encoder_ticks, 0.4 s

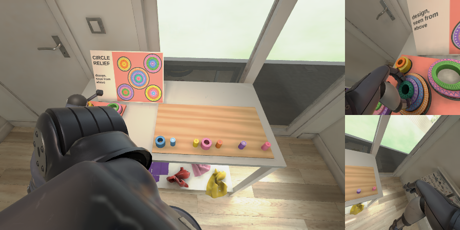R joints 91 35 -64 117 -115 105 -108, 498 -101 450, 0 0 -100, 100 0 0, 96, tips 15 -12 123, 21 106 124, 4 106 125, -13 107 122, -28 104 102. L joints -34 22 63 92 15 -65 47, 89 734 63, 2 0 -100, 10 -100 0, 48, tips 15 -13 124, 24 -76 125, 6 -76 125, -10 -42 56, -22 -42 51. Torso joints 808. Base. Head 49 52. Camera 99 57 712, 40 47 -79, 76 -66 0
3082,2441,1316,3381,738,3247,824,96,15,-12,123,21,106,124,4,106,125,-13,107,122,-28,104,102,1660,2304,2766,3094,2216,1305,2578,48,15,-13,124,24,-76,125,6,-76,125,-10,-42,56,-22,-42,51,808,0,0,2048,2606,2639

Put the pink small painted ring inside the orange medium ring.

3082,2441,1316,3381,738,3247,824,96,15,-12,123,21,106,124,4,106,125,-13,107,122,-28,104,102,1660,2304,2766,3093,2216,1306,2578,63,15,-8,124,24,-85,125,6,-87,125,-10,-41,64,-21,-39,56,808,0,0,2048,2606,2639
